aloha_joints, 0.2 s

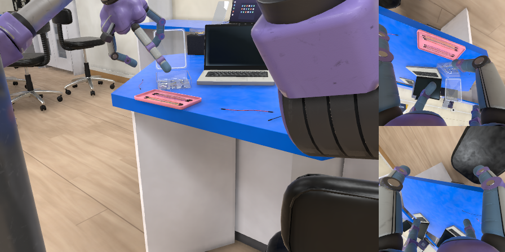R joints 21 15 104 151 115 43, 679 -361 961, 51 -9 -86, -13 98 -18, 195, tips 0 -110 179, 109 0 179, 0 109 179, -109 0 179. L joints 7 11 115 43 -107 12, 618 301 917, 56 0 -83, -75 44 -50, 62, tips 0 47 178, 146 0 158, 0 -34 166, -146 0 158. Camera -104 -419 1078, 73 58 -36, 61 -79 -4
[0.118, 0.184, 2.016, 0.753, -1.863, 0.216, 0.32, 0.000, 0.047, 0.178, 0.146, 0.000, 0.158, 0.000, -0.034, 0.166, -0.146, 0.000, 0.158, 0.360, 0.261, 1.819, 2.642, 2.014, 0.756, 1.00, 0.000, -0.110, 0.179, 0.109, 0.000, 0.179, 0.000, 0.109, 0.179, -0.109, 0.000, 0.179]

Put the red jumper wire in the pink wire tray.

[0.216, 0.118, 1.931, 0.820, -2.031, 0.397, 0.22, 0.000, 0.036, 0.166, 0.146, 0.000, 0.158, 0.000, -0.024, 0.163, -0.146, 0.000, 0.158, 0.349, 0.276, 1.827, 2.666, 1.990, 0.774, 1.00, 0.000, -0.110, 0.179, 0.109, 0.000, 0.179, 0.000, 0.109, 0.179, -0.109, 0.000, 0.179]
